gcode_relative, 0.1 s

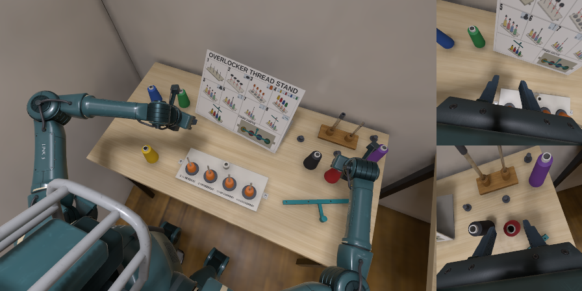R 647 -425 136, 46 0 -89, 0 -100 0, 57. L 531 145 217, 50 0 -87, 1 -100 0, 43. Base. Camera 181 -207 963, 37 24 -90, 46 -88 -5

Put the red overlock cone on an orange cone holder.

T1 G91 G1 X-0.5 Y0.1 Z-4.6
